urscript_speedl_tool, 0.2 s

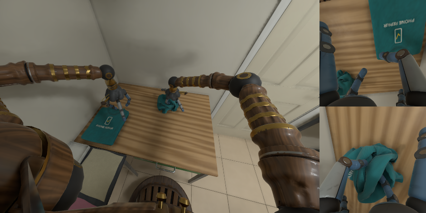R 118 737 712, 6 96 28, -78 22 -59, 50, tips 0 -34 179, 146 0 158, 0 35 179, -146 0 157. L -289 603 522, 0 100 0, -92 0 -40, 60, tips 0 40 179, 144 0 160, 0 -40 179, -146 0 158. Base. Head 11 49. Camera 1598, 0 76 65, 100 0 0

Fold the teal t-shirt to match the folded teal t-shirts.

speedl(in_tool([0.000, 0.002, 0.014, 0.00, 0.01, -0.02]), a=5) # right
rq_move(190) # right
set_thumb([0.000, 0.000, 0.000]) # right
set_index([0.000, 0.000, 0.000]) # right
set_middle([0.000, 0.000, 0.000]) # right
set_ring([0.000, 0.000, 0.000]) # right
speedl(in_tool([-0.002, 0.012, 0.001, 0.00, 0.00, 0.00]), a=5) # left
rq_move(177) # left
set_thumb([0.000, 0.000, 0.000]) # left
set_index([0.000, 0.000, 0.000]) # left
set_middle([0.000, 0.000, 0.000]) # left
set_ring([0.000, 0.000, 0.000]) # left
set_base([0.000, 0.000, 0.00])
set_head([0.00, 0.00])
